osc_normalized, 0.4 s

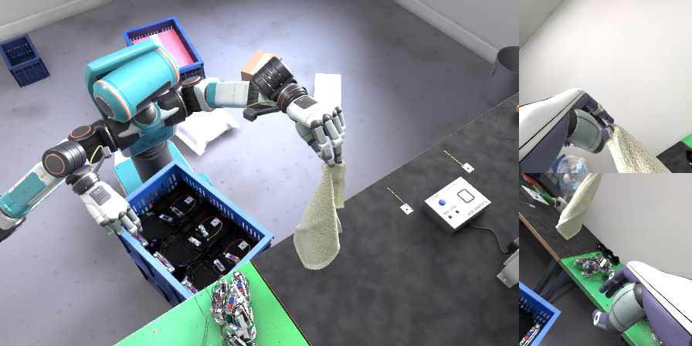R 580 -200 918, 25 6 -97, 93 25 26, 30, tips 15 25 122, 23 70 123, 7 70 123, -9 31 79, -18 32 71. L 842 180 1180, 79 0 -61, -61 0 -79, 0, tips 17 -44 119, 24 -59 122, 6 -57 122, -8 -28 64, -17 -31 56. Camera 1191 -187 1819, -51 30 -81, 55 83 -4

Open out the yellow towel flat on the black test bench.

[0.000, 0.000, 0.000, 0.000, 0.000, 0.000, 0.35, 0.000, 0.000, 0.000, 0.000, 0.000, 0.000, 0.000, 0.000, 0.000, 0.000, 0.000, 0.000, 0.000, 0.000, 0.000, 0.000, 0.000, 0.000, 0.000, 0.000, 0.000, 1.00, 0.000, 0.000, 0.000, 0.000, 0.000, 0.000, 0.000, 0.000, 0.000, 0.000, 0.000, 0.000, 0.000, 0.000, 0.000]
